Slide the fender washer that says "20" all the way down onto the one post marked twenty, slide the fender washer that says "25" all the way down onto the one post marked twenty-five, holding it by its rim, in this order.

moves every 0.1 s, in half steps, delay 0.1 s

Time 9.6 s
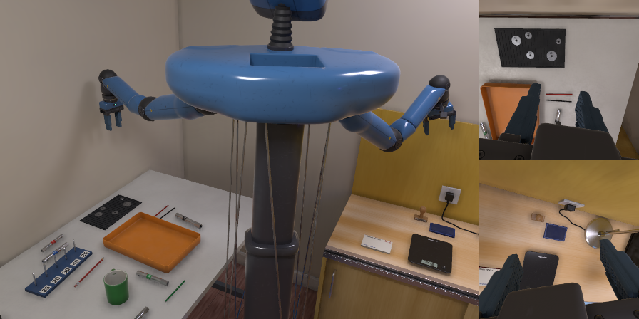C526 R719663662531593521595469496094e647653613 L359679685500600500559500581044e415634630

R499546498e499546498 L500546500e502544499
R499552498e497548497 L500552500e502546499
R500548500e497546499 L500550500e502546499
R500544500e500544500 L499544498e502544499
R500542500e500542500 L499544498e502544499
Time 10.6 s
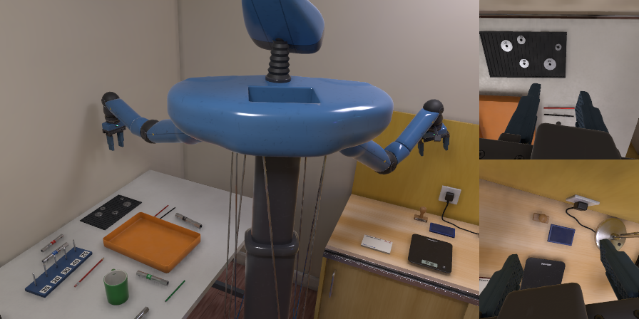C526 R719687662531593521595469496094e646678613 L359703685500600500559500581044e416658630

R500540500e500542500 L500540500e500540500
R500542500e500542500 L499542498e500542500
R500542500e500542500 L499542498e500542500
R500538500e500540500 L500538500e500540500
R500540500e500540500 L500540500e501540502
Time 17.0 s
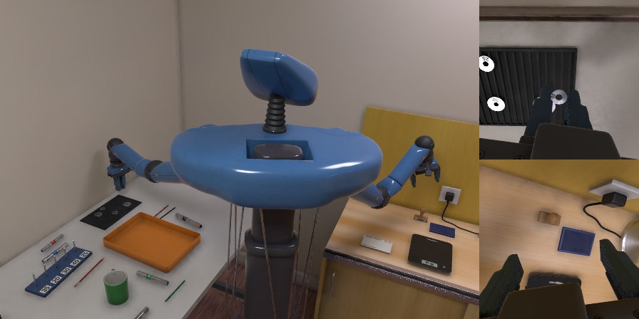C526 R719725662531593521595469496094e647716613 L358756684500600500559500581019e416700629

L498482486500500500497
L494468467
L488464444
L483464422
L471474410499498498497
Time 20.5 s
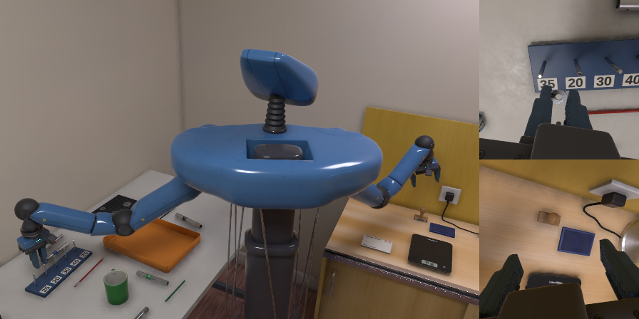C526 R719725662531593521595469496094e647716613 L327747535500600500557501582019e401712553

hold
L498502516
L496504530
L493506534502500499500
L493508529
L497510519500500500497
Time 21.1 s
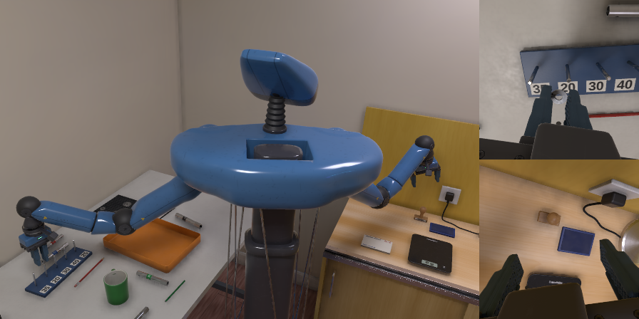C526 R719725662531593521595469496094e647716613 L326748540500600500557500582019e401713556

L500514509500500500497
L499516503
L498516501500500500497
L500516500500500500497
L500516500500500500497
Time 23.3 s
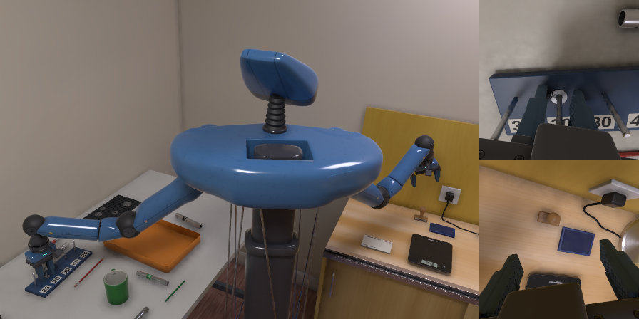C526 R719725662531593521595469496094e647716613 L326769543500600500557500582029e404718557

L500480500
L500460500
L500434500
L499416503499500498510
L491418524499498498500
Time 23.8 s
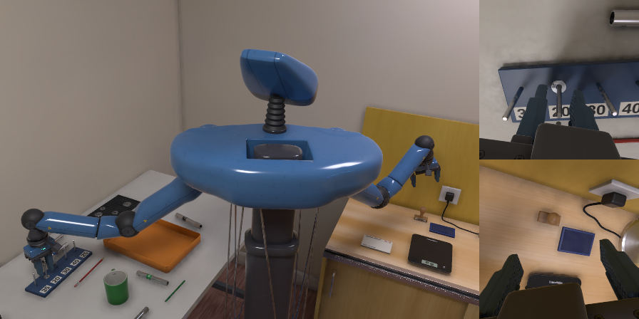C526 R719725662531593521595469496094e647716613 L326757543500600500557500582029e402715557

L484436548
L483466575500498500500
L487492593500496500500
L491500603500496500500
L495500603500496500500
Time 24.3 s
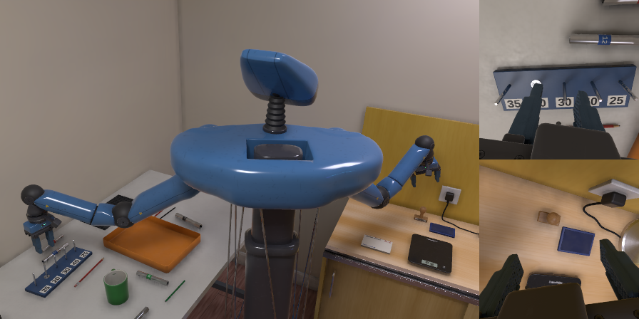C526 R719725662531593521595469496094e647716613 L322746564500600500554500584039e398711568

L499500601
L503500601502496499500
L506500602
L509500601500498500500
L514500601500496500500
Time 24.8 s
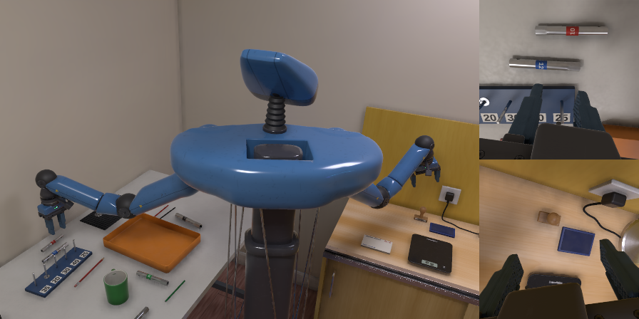C526 R719725662531593521595469496094e647716613 L323746590500600500552500586039e399711582

L518500601
L522500600501496502500
L524500599
L528500597502496499500
L531500596
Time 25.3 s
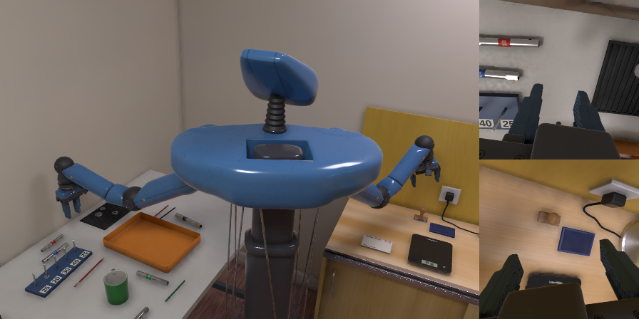C526 R719725662531593521595469496094e647716613 L329747618500600500549500587039e403711596

L536500596500496500500
L538502595500494500500
L531508596500494500500
L522514595
L517526589502498499500
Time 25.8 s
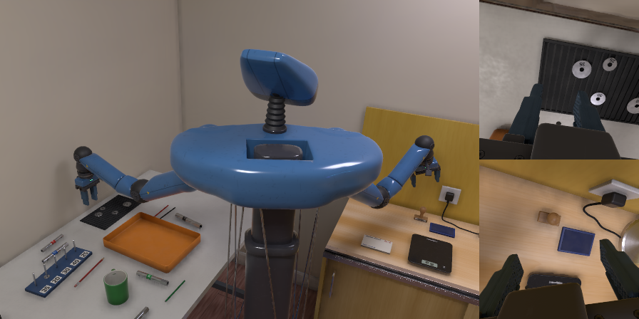C526 R720725662531593521595469496094e647716613 L339748648500600499544501590039e407709610

L511532580502498499500
L506530559
L505522535
L502512514
L500504504
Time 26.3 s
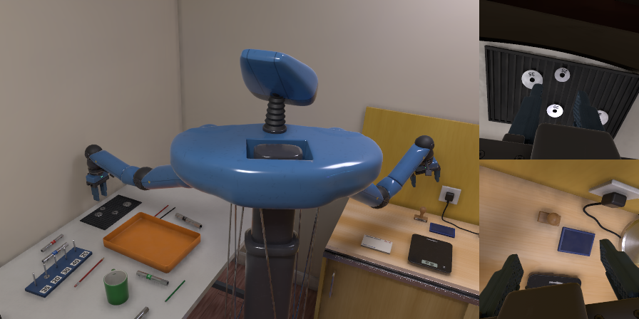C526 R719725662531593521595469496094e647716613 L341755662501600500543500590039e408702617

hold
hold
hold
R500508500e500510500 L500508500e502512499
R500520500e500522500 L499520498500498500500e500524500
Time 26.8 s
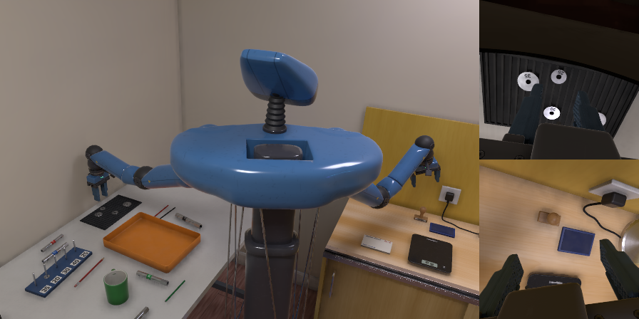C526 R719726662531593521595469496094e647717613 L341756662500600500544500590039e408703617

R500526500e500528500 L500526500e500530500
R500520500e500520500 L500520500e500522500
hold
hold
L499516498500500500497
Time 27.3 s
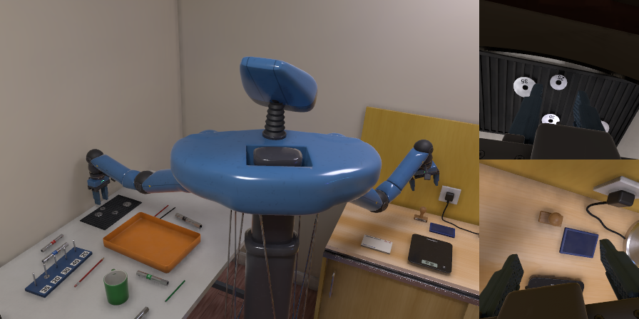C526 R719730662531593521595469496094e647721613 L341761662500600500543500590039e408707617

L499534498
L498540501
L498538501
L500526500501500502497
L500514500
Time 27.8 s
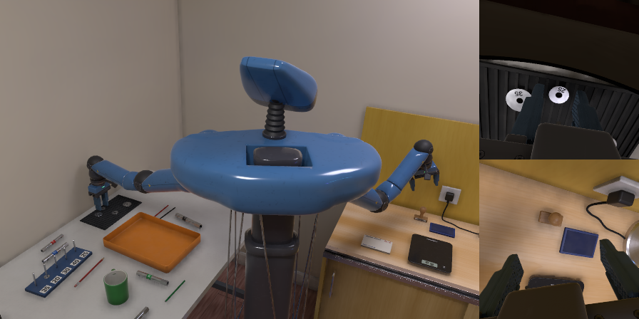C526 R719730662531593521595469496094e647721613 L341770662500600500543500590033e408707617

L500506500500500500497
hold
hold
L500500500500500500497
hold
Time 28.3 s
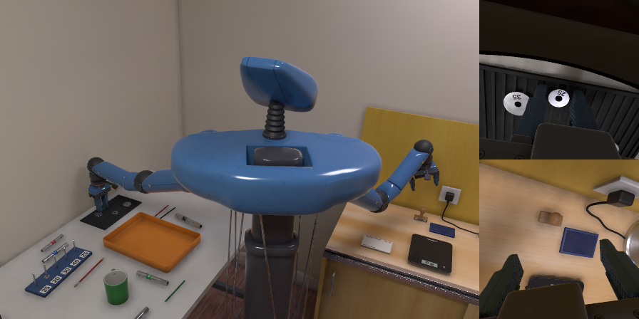C526 R719730662531593521595469496094e647721613 L341771662500600500543500590027e407707617

L500500500500500500497
hold
L500500500500500500497
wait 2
L500500500500500500496
L500500500500500500508
hold
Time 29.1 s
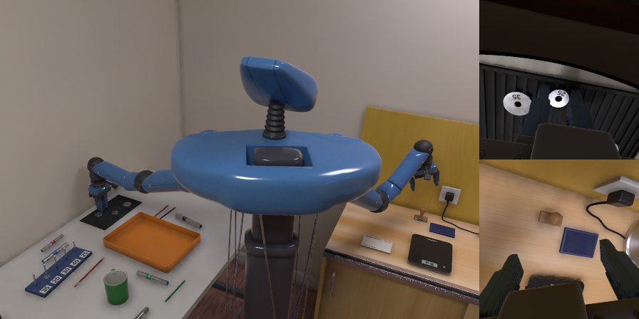C526 R719730662531593521595469496094e647721613 L341771662500600500543500590024e407707617

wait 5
R500496500 L500498500
R500486500e500486500 L500486500e502490499
R500470500e500472500 L500472500e502474499
R500458500e500462500 L499458498e502464499
R499452498e503458501 L501452497e502464499
R499454498e503458501 L500454500e502464499
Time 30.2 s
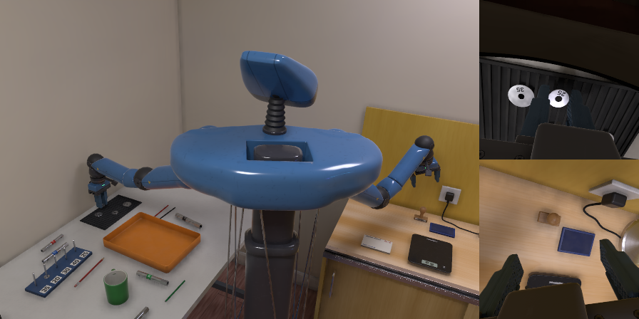C526 R719722662531593521595469496094e647713613 L341763662500600500543500590024e408700617

R500462500e500464500 L500462500e500464500
R500468500e499466498 L500468500e500464500
R500466500e499464498 L500466500e500464500
R502464499e499464498 L500462500e502464499
R502464499e500464500 L500462500e502464499
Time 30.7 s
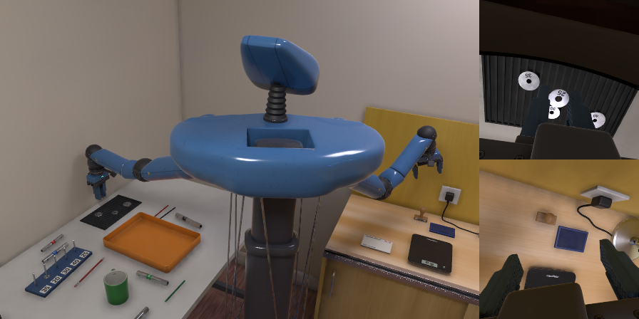C526 R719712662531593521595469496094e647703613 L341753662500600500543500590024e408690617

R499464498e499464498 L500466500e500464500
R500462500e500464500 L500464500e500464500
R500464500e500464500 L500464500e502466499
R500470500e497468499 L499468498e502466499
R500478500e494472496 L499478498e500464500
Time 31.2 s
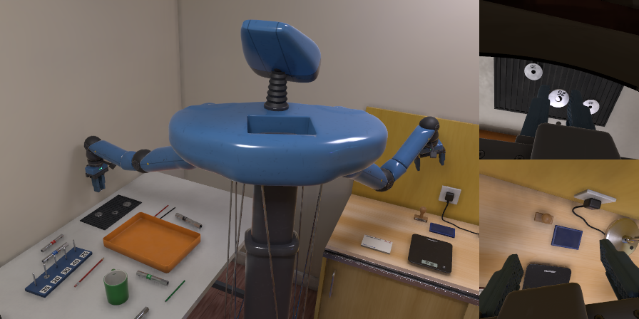C526 R719701662531593521595469496094e647693613 L341742662500600500543500590024e408680617

Re497486497 L500490500e502476499
hold
hold
L500498500
hold
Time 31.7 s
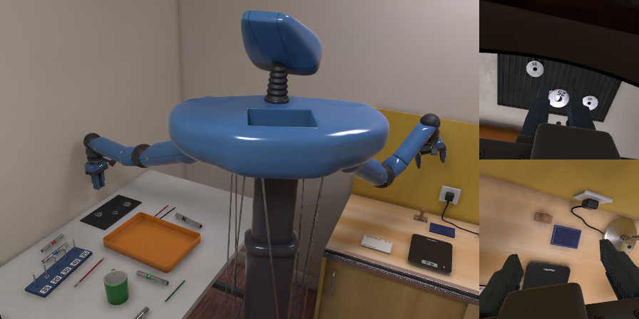C526 R719700662531593521595469496094e647691613 L341741662500600500543500590024e407677617

L500498496500500500506
L501500478
L502504455
L504506430
L505506412
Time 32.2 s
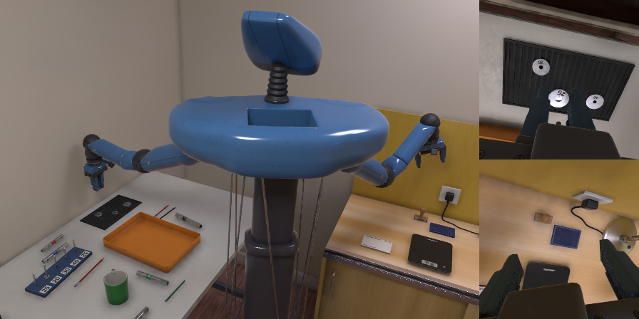C526 R720700662531593521595469496094e647691613 L341741655500600500543500590024e410688611

L505508402
L505508397
L507508396
L507508396
L505508397
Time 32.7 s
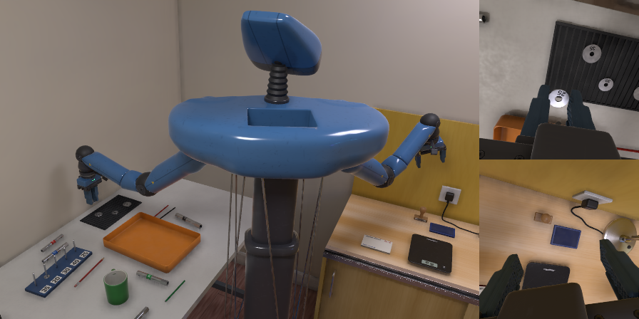C526 R719700662531593521595469496094e647691613 L343743627500600500543500590024e415703595

L505508397
L506508399
L508508398
L505506397
L504506400
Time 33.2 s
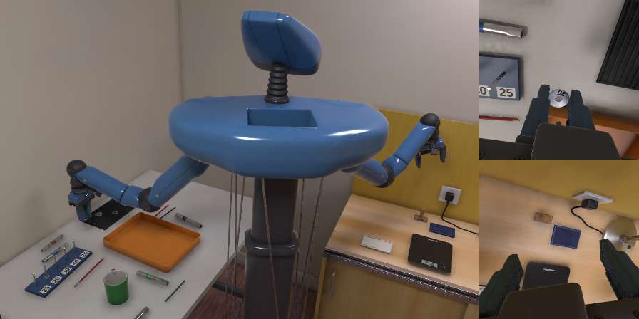C526 R719700662531593521595469496094e647691613 L344746599500600500543500590024e419710582

L504508411
L504506424
L503504446
L503502468
L503500481
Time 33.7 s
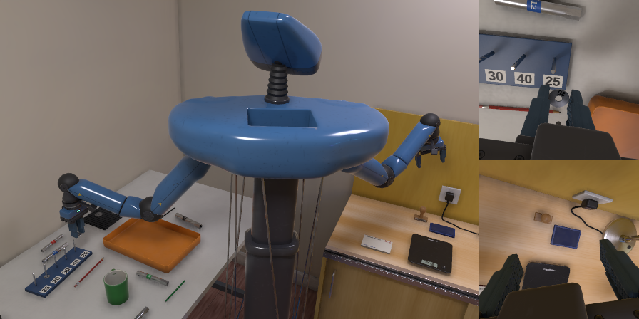C526 R720700662531593521595469496094e647691613 L345747578500600500543500590024e421712574

L500500491
L500500496
hold
hold
L496500502
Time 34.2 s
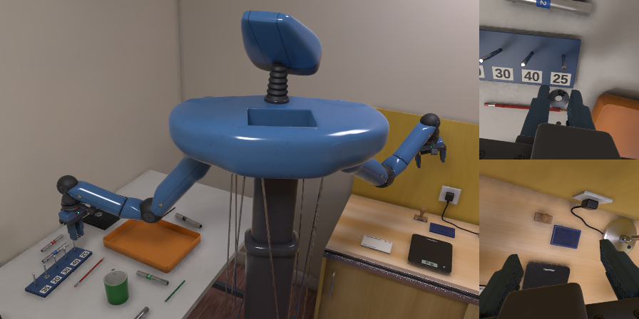C526 R719700662531593521595469496094e647691613 L345747576500600500543500590024e421712573

L486502508
L473504514
L473508514
L478512510
L487514506
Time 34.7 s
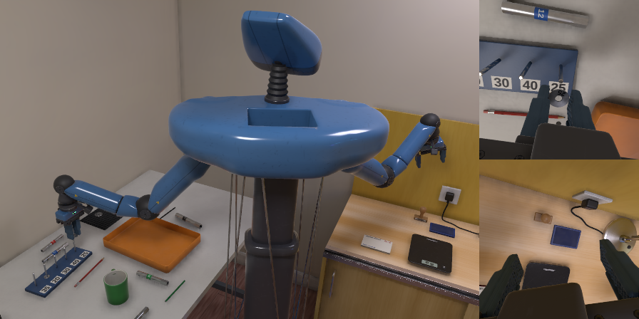C526 R719700662531593521595469496094e647691613 L340749579500600500543500590024e417709575

L496514502
L500516500
L500518500
L500522500
L500528500
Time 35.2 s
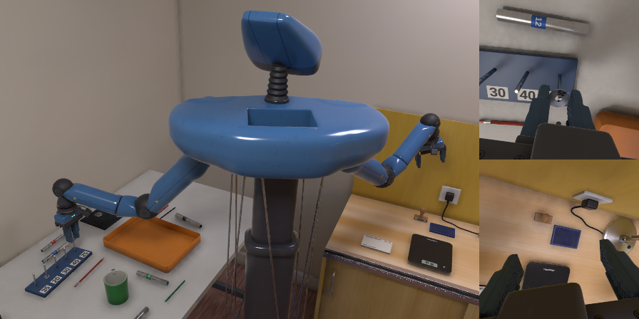C526 R720700662531593521595469496094e647691613 L339754579500600500543500590024e418709575

L500538500
L500544500
L500546500
L500542500
L500530500
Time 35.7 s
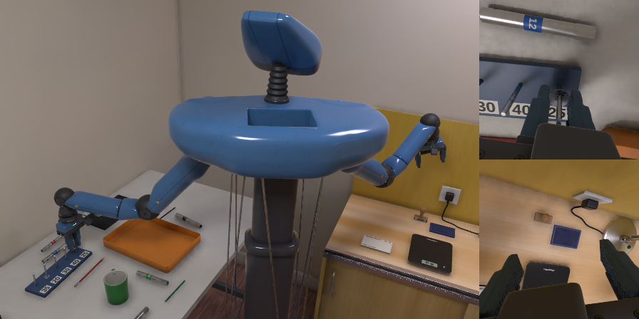C526 R720700662531593521595469496094e647691613 L339765579500600500543500590024e419710575

L500516500
L500506500
hold
hold
L500500500500500500510
hold
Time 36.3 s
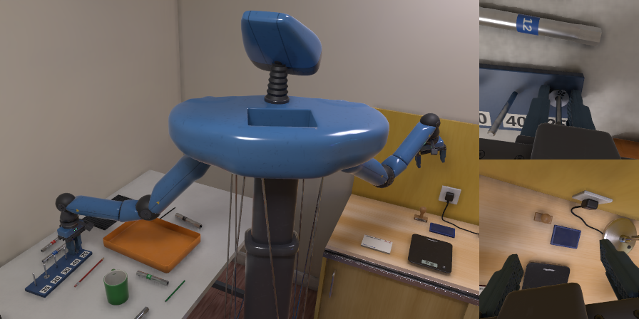C526 R720700662531593521595469496094e647691613 L339769579500600500543500590024e419710575

hold
hold
hold
hold
L500490500
L500476500
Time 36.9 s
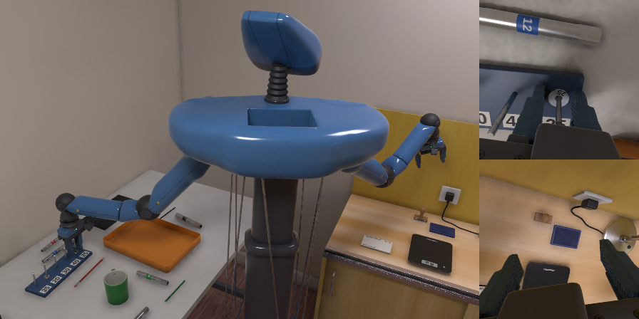C526 R720700662531593521595469496094e647691613 L339768579500600500543500590034e419710575

L500456500
L500436500
L497420499500500500526
L493412499501500502500
L485416500500500504500
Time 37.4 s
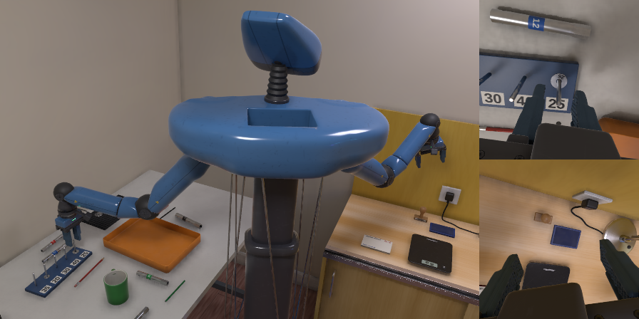C526 R720700662531593521595469496094e647691613 L338749579499600500543500590034e417708575

L470428502501500508500
L468444501501500508500
L474460501501500506500
L483478501500500504500
hold
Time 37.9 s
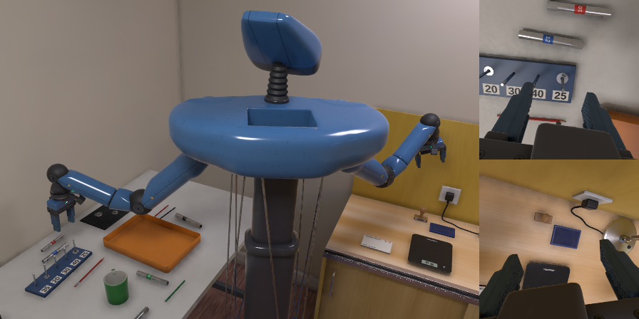C526 R719700662531593521595469496094e647691613 L332736580493600501543502590060e411703575

hold
hold
hold
hold
hold
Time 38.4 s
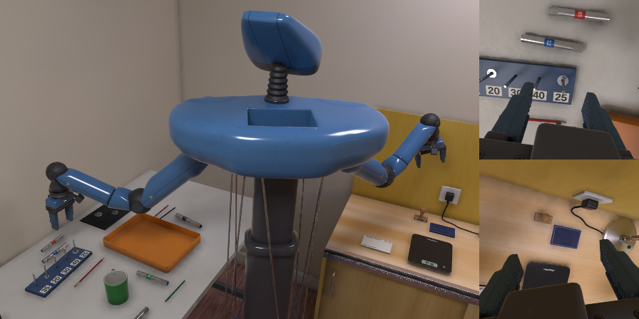C526 R720700662531593521595469496094e647691613 L331735580492600501543503590060e411703575

hold
hold
hold
hold
hold
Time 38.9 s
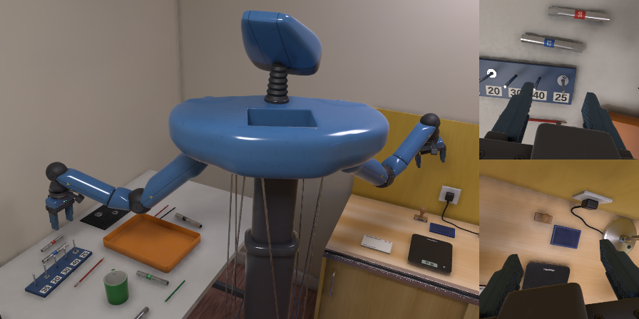C526 R719700662531593521595469496094e647691613 L331735580492600501543503590060e411703575

done
